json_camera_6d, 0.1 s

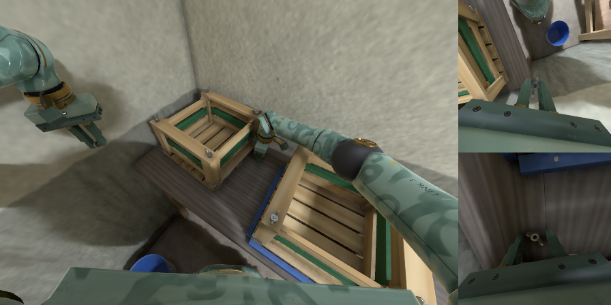R 145 21 717, 0 64 77, -44 69 -57, 44. L -360 -29 415, 0 64 77, -91 31 -26, 16. Base. Camera 1383, 0 -64 -77
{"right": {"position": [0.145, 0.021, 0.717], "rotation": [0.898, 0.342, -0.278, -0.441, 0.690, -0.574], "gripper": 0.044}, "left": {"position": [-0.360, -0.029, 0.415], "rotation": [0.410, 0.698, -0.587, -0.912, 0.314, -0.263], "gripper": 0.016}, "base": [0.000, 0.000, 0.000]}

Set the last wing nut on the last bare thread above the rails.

{"right": {"position": [0.145, 0.022, 0.719], "rotation": [0.898, 0.341, -0.279, -0.440, 0.692, -0.572], "gripper": 0.044}, "left": {"position": [-0.360, -0.029, 0.415], "rotation": [0.410, 0.698, -0.587, -0.912, 0.314, -0.263], "gripper": 0.000}, "base": [0.000, 0.000, 0.000]}
